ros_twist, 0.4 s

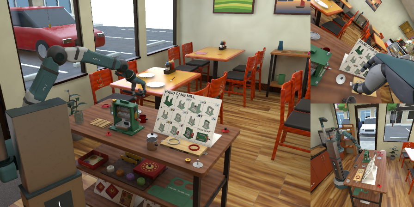R -9 -628 305, -1 0 -100, -12 -99 0, 26, tips 15 18 124, 15 75 125, 6 43 74. Base. Camera -1290 357 878, 70 -61 -36, -66 -75 -2

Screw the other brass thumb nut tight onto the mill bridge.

twist: {linear: {x: 0.000, y: 0.000, z: 0.000}, angular: {x: 0.00, y: 0.00, z: 0.00}}
gripper: {position: 0.026}
thumb: {thumb_x: 0.000, thumb_y: 0.000, thumb_z: 0.000}
index: {index_x: 0.000, index_y: 0.000, index_z: 0.000}
middle: {middle_x: 0.000, middle_y: 0.000, middle_z: 0.000}
cmd_vel: {linear: {x: -0.254, y: -0.002}, angular: {z: 0.051}}
